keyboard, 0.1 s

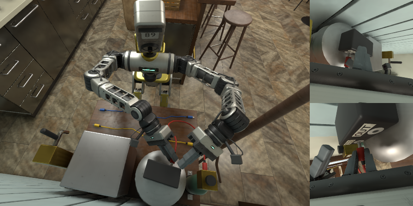R 70 549 95, 55 49 -68, -55 82 15, 16. L 93 484 64, -70 48 -53, -67 -70 26, 0. Base. Camera 838, 1 86 51, 100 -1 0

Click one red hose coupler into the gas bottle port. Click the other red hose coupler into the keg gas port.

R> x16 L> a6 f2 s8
